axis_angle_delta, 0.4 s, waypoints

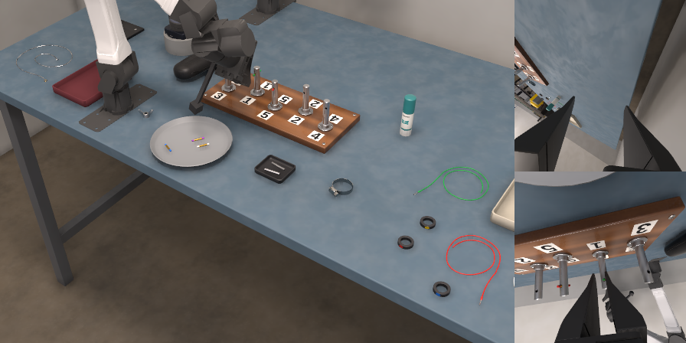R 313 -138 75, 2 77 -63, -100 2 -1, 15. L 331 349 107, 44 -44 -78, 26 89 -36, 75. Camera 1127 -1141 905, -47 60 -65, 80 60 -3

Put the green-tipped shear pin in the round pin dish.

right position: -0.1 3.0 0.1; rotation: 0.80 0.26 0.54 0.9
left position: 0.0 0.0 0.0
